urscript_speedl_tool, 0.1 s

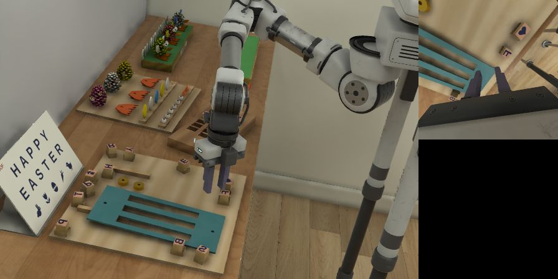R 112 773 1201, 1 100 1, 83 -1 56, 30. Base. Camera 1661, 6 48 88, 99 -13 0

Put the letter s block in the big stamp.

speedl(in_tool([-0.186, -0.191, 0.000, 0.02, 0.03, -0.74]), a=5)
rq_move(186)
set_base([0.000, 0.000, 0.00])
